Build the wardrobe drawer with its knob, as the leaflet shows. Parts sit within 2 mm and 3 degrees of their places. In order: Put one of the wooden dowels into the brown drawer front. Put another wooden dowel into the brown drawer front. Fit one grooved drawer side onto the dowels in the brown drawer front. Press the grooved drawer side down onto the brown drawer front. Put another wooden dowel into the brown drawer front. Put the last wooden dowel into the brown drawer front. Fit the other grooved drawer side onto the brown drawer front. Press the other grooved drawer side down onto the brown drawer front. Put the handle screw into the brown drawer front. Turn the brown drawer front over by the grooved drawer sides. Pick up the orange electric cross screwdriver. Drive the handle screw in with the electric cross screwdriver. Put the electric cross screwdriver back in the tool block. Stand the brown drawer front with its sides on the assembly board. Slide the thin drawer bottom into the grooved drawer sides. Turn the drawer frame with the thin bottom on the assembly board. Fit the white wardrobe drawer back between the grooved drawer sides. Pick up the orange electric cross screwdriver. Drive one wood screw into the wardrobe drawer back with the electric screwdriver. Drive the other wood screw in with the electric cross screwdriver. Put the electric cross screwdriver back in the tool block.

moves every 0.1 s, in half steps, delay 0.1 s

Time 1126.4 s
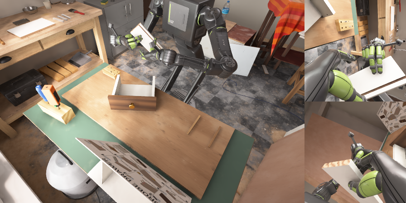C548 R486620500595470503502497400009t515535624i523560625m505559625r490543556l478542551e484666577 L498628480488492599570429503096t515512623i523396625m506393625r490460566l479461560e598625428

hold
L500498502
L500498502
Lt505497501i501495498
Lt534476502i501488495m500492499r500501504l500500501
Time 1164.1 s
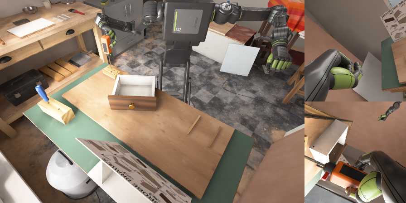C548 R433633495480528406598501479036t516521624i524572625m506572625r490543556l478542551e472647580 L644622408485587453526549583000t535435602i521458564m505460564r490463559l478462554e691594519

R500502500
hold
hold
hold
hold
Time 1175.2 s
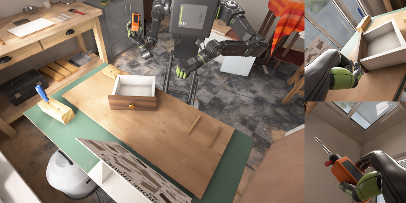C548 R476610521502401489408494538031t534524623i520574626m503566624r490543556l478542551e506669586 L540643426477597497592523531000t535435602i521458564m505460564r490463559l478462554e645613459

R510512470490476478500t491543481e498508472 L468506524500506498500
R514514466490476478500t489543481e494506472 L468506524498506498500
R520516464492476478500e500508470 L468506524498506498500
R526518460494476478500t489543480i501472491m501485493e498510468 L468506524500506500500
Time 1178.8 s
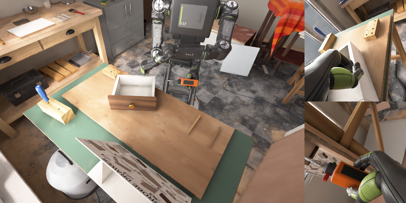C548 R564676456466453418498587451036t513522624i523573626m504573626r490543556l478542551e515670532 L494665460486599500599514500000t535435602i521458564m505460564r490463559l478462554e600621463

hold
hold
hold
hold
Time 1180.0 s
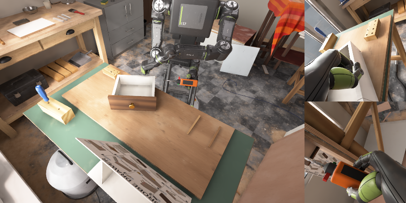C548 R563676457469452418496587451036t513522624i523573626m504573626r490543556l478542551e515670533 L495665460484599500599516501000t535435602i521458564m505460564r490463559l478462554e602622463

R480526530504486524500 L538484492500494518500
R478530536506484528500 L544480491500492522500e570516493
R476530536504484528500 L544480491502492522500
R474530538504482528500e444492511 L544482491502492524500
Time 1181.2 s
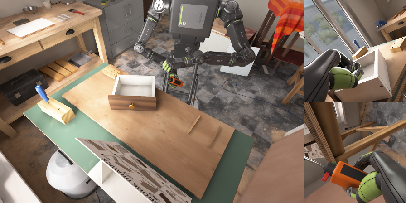C548 R548698483533458415464577448036t514522624i524573626m506573625r490543556l478542551e482665545 L521653452439579494577561518000t535435602i521458564m505460564r490463559l478462554e643636468

R455542551498476526500e456476507 L544484491500492522500
R449544549498476526500e460476509 L544484491500490524500
R443546549498476524500e464476512 L544482491500490524500
R439548547500476524500e468476510 L544482491500492524500
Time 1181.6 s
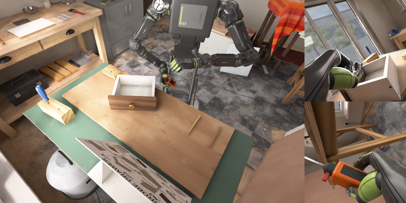C548 R539709494555465424459568439036t514522624i524573626m506573625r490543556l478542551e473660547 L530649450427567489564573523000t535435602i521458564m505460564r490463559l478462554e654641476

R435550545500476524500e472478508 L542482491500492524500
R433548541502478524500e474482508 L542484491502492522500
R432548539502478526500e478482506 L544484491502492522500
R434544537502480528500 L544482491500492524500
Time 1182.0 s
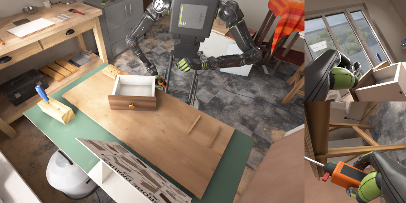C548 R525721504573478436459561432036t514522624i524573626m506572625r490543556l478542551e466655549 L540645447417554484549583527000t535435602i521458564m505460564r490463559l478462554e662643483

R436538533502482530500 L542484491500492524500
R440534533504482530500e480484522 L542484491500492524500
R442528531502484530500e480484520 L542484491500492524500
R446522529500486532500 L544484491500490522500
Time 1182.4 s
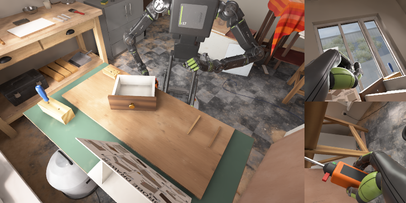C548 R511731512585496447457553427036t514522624i524573626m506572625r490543556l478542551e462652552 L549641444410538479531590530000t535435602i521458564m505460564r490463559l478462554e668644488

R452518525498486532500t507545480i497475492 L544482491500490522500
R454514525496486532500 L542482491500492524500
R458510523496486530500 L542484491502492522500
R462508522494486530500e486486516 L544484489502490516500
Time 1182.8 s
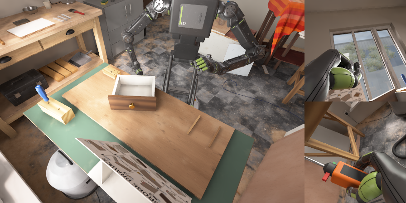C548 R500736518589516456454540421036t515522624i523573626m506572625r490543556l478542551e459649554 L558637441407522472513594531000t535435602i521458564m505460564r490463559l478462554e672645494

R466506520492484530500e488486516 L546484487502490508500
R470502520492484530500 L550484487504490496500
R472498516492486530500 L552484485508488488500
R472498514490486530500 L554486483508488484500
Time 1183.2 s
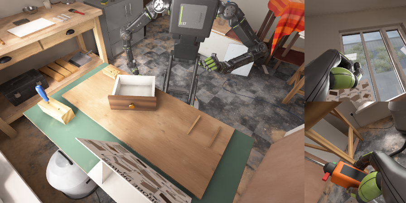C548 R492738522587534465456525414036t515522624i523573626m506572625r490543556l478542551e456645557 L568634438409522465509593535000t535435602i521458564m505460564r490463559l478462554e678643499

R474498514490484528500 L554484483508488482500
R476496514490484528500 L554484481508488480500
R478496512488486528500 L552484481508488480500
R480494510488484528500 L552484483508488480500
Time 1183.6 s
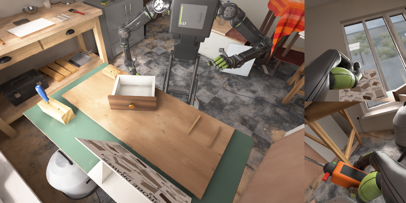C548 R486739526582551472463509408036t515522624i523573626m506572625r490543556l478542551e453642558 L581632433416537459518589542000t535435602i521458564m505460564r490463559l478462554e686636505

R482492508488484528500 L550484483508488480500
R480490506486484526500 L552484483508488480500
R482492506486484526500 L556486483508488480500
R482492506486484528500 L556486479508486480500
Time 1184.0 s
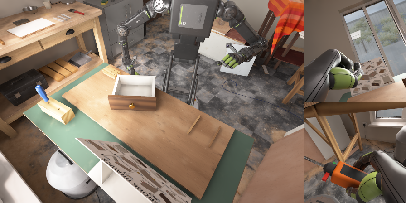C548 R482738527573564476475492404036t515522624i523573626m506572625r490543556l478542551e451639560 L592629429427551455527582550000t535435602i521458564m505460564r490463559l478462554e686641513

R484492506488484526500 L554486479508486480500
R484490504488484526500 L554486479508486482500
R482488502486482526500 L554484481508488482500
R484488500486482524500 L552484481510488480500
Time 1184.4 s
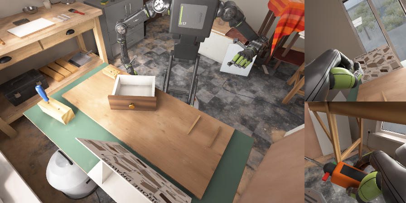C548 R477737528559577477493477403036t515522624i523573626m506572625r490543556l478542551e448634561 L606626424441566452534573559000t535435602i521458564m505460564r490463559l478462554e689638515

R484488496486482524500e492486494 L552486479510488480500
R486486494484482524500 L552486479508488480500
R486484494484482524500 L552484481508488480500
R484486496486482524500 L552484481508488480500
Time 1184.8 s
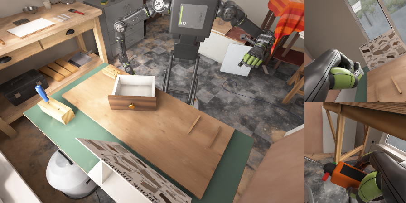C548 R473735527547584475511466407036t515522624i523572626m506572625r490543556l478542551e447631561 L618624419457577453539563568000t535435602i521458564m505460564r490463559l478462554e694629513

R484486494486482524500 L552486481508488480500
R486488494486482524500 L548488481508488480500
R486488496486484522500 L546488483506488482500
R490490496490488516500 L536490486504492488500
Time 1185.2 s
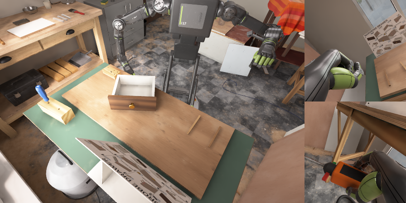C548 R470734526536589472528461412036t515522624i523572626m506572625r490543556l478542551e445628562 L628622416471584455541554574000t535435602i521458564m505460564r490463559l478462554e696621511

R494492498494492510500 L524492492504494492500
hold
L504498500
R500496500500500500500
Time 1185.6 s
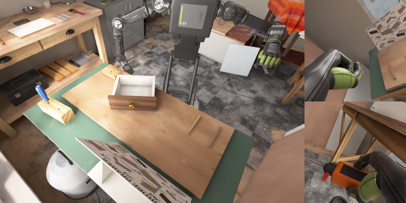C548 R468733525532590470535459416036t515522624i523572626m506572625r490543556l478542551e445627562 L633621414477587456541550577000t535435602i521458564m505460564r490463559l478462554e698616511

hold
hold
hold
hold
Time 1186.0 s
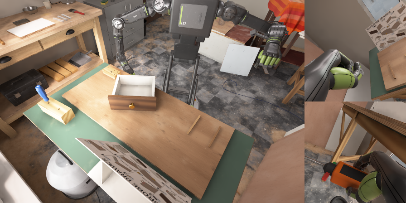C548 R468733525532590470535459416036t515522624i523572626m506572625r490543556l478542551e445626562 L633621414477587456541550577000t535435602i521458564m505460564r490463559l478462554e698616511

R500498500
hold
hold
hold
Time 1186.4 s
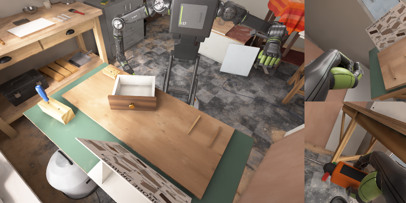C548 R468733525532590470535459416036t515522624i523572626m506572625r490543556l478542551e445627562 L633621414477587456541550576000t535435602i521458564m505460564r490463559l478462554e698616511

R502498502
R500500502 L500502500
R500506500t505545480i498476493e498508498 L500508500e498512498
R500514500e498516498 L502516500e498522498
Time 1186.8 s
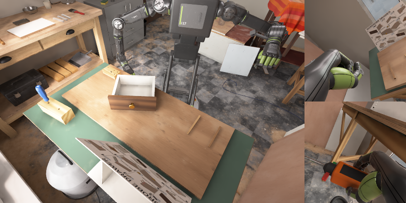C548 R468733525532590470535459416036t515522624i523572626m506572625r490543556l478542551e445627562 L633621414477587456541550576000t535435602i521458564m505460564r490463559l478462554e698616511

R502522500e498524500 L502524502e500528498
R500526502e498528502 L502528502e500530500
R500534502e500536502 L500536502e500536500
R500540500e502542500 L500542500e500542500
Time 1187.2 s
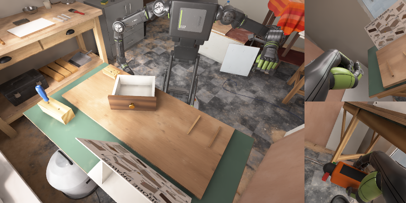C548 R468740525532590470535459416036t515522624i524572626m506572625r490543556l478542551e445632561 L633628414477587456541550577000t535435602i521458564m505460564r490463559l478462554e698622511

R500548500e504550496 L500550500e498548502
R500544500e502546498 L502548500e498546502
R502536500e500538500 L502538500e500540500
R500534500e498536502 L502534500e500536498
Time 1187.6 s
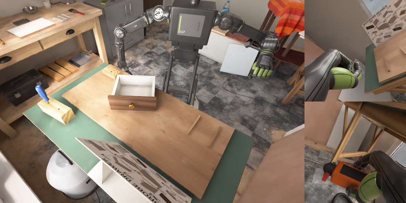C548 R468750525532590470535459416036t515522624i524572626m506572625r490543556l478542551e446643561 L633638414477587456541550576000t535435602i521458564m505460564r490463559l478462554e697632511

R500538502e500540500 L500540502e500540500
R500538502e500538500 L500540502e500540500
R500536500e500538500 L500538500e500540498
R500534500e498536502 L502536500e500538498
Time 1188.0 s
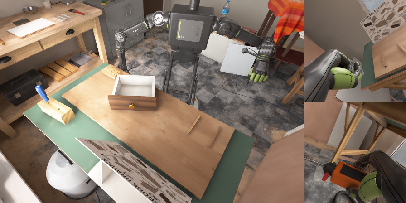C548 R468760525532590470535459416036t515522624i524572626m506572625r490543556l478542551e446654561 L633648414477587456541550576000t535435602i521458564m505460564r490463559l478462554e697643511

R500538500e498538502 L502540500e500540498
R500540500e500542500 L500542500e500542498
R500538500e500540500 L500540500e500540498
R500534498e498536502 L500536500e500538498
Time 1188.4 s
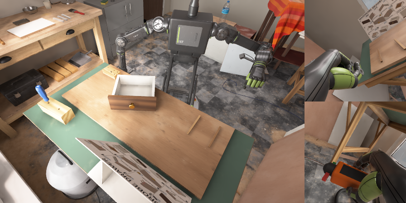C548 R468768525532590470535459416036t515522624i524572626m506572625r490543556l478542551e446661561 L633656414477587456541550577000t535435602i521458564m505460564r490463559l478462554e697650511

R500538500e500540500 L502540500e500540498
R500538500e500540500 L502540498e500542498
R500540500e500540500 L500542498e500542498
R500542500e500542500 L500544500e500544500
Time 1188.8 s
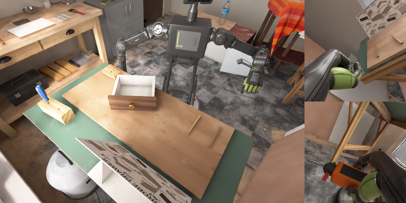C548 R468777525532590470535459416036t515522624i524572626m506572625r490543556l478542551e446670561 L633665414477587456541550576000t535435602i521458564m505460564r490463559l478462554e697659511

R500538500e500540502 L500542500e500542500
R500534500e498536502 L500538500e500538500
R500536500e500538500 L502538500e500540500
R500538500e500538500 L502540500e500540500
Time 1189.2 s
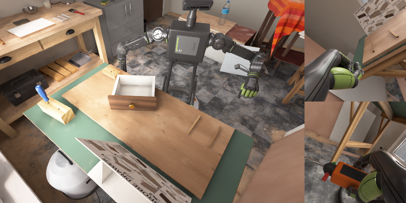C548 R468786525532590470535459416036t515522624i524572626m506572625r490543556l478542551e446679561 L633674414477587456541550576000t535435602i521458564m505460564r490463559l478462554e697668511

R500538500e500540500 L500540498e500540498
R500538500e500540500 L500540498e500540498
R500534498t504545480e498536502 L500538498e500538498
R500536500e498538502 L500540500e500540500
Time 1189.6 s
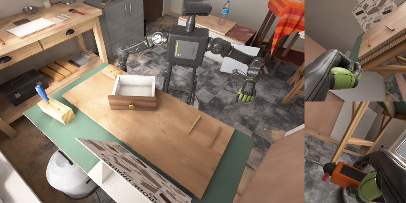C548 R468796525532590470535459416036t515522624i524572626m506572625r490543556l478542551e446690561 L633684414477587456541550576000t535435602i521458564m505460564r490463559l478462554e697679511

R498540500e500542500 L500542500e500542500
R500538500e500540500 L500540500e500540498
R500538500e500538500 L500540498e500540498
R500538500e500538500 L502540498e500540500
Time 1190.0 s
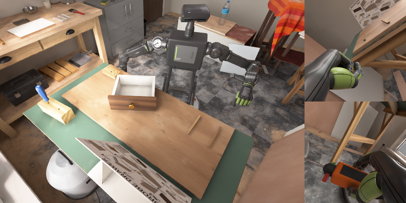C548 R468806525532590470535459416036t514521624i524572626m506572625r490543556l478542551e446699561 L633693414477587456541550576000t535435602i521458564m505460564r490463559l478462554e697688511

R500536500e500538500 L502538498e500540500
R500534500e498536502 L500536500e500538498
R500532500e496534502 L500536500e500536498
R500528498e494528504 L500532498e502534496
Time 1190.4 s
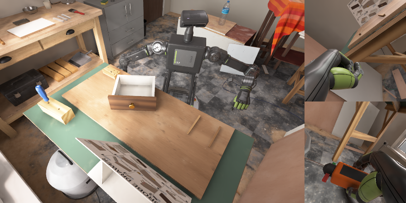C548 R468813525532590470535459416036t514521624i524572626m506572625r490543556l478542551e446706561 L633701414477587456541550576000t535435602i521458564m505460564r490463559l478462554e697695511

R500522500e496522504 L500524498e500526496
R500514500e498516502 L500516500e500518498
R498506500 L500508500e500510500
hold
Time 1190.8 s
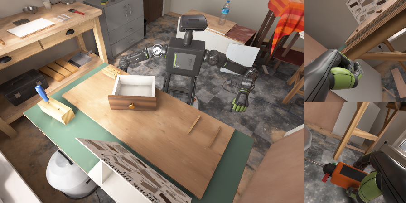C548 R468818525532590470535459416036t514521624i524572626m506572625r490543556l478542551e445711562 L633705414477587456541550576000t535435602i521458564m505460564r490463559l478462554e698701510

L500502498
hold
hold
R502502500
R506506502
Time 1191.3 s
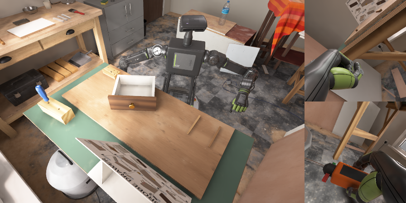C548 R468818525532590470535459416036t514521624i524572626m506572625r490543556l478542551e445712562 L633706414477587456541550576000t535435602i521458564m505460564r490463559l478462554e698701510

R510514506
R512520510500502498500
R514522510
R514520510
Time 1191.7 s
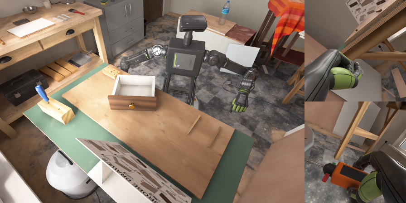C548 R471822527532590470534459415036t514521624i524572626m506572625r490543556l478542551e446715561 L633706414477587456541550576000t535435602i521458564m505460564r490463559l478462554e698701510

R516518508500502500500
R514514508
R512510506t507545480
R510506504
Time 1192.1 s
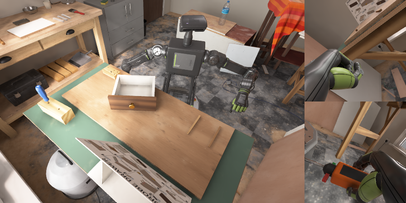C548 R474826529532590469533459415036t514521624i524572626m506572625r490543556l478542551e449720561 L633706414477587456541550576000t535435602i521458564m505460564r490463559l478462554e698701510

R508504502
R506502502
hold
hold
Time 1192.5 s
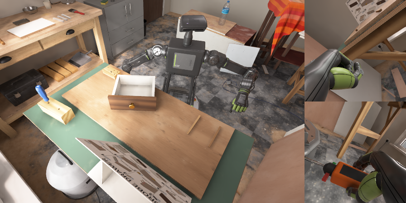C548 R475827529532590469533459415036t515521624i524572626m506572625r490543556l478542551e450721561 L633706414477587456541550576000t535435602i521458564m505460564r490463559l478462554e698701510

hold
R500498500
R502500500
R502500502
R504502502
R504502504
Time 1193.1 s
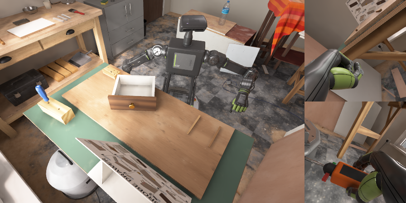C548 R476828530532590469533459415036t515521624i524572626m506572625r490543556l478542551e450722562 L633706414477587456541550576000t535435602i521458564m505460564r490463559l478462554e698701510

R504500502
R502498502
hold
R502498500
